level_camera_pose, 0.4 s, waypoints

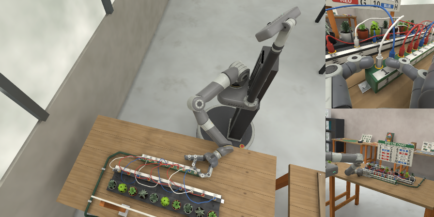R 92 1487 347, -81 6 -58, -58 0 81, 22, tips 0 -24 157, 30 119 162, 0 21 160, -30 120 161. Base. Camera 1547, -8 86 50, 100 9 0
R523872337419506442442500581022t500500500i500500500m500500500r500500500 B500500500

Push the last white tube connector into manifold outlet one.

R529860345419506442442500581026t500496500i500506495m500505500r500503497
